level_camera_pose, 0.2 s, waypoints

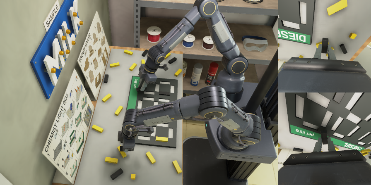R 20 1049 903, -32 94 -13, 39 0 -92, 19. L -52 1049 542, -14 99 -1, 3 0 -100, 19. Base. Camera 2008, 0 77 64, 100 -1 0
R505762476468594487539500408019 L487762385486599499503500400019 B500500500

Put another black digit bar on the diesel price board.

R514762465467594491526500403010 L494762392486599500499500400010
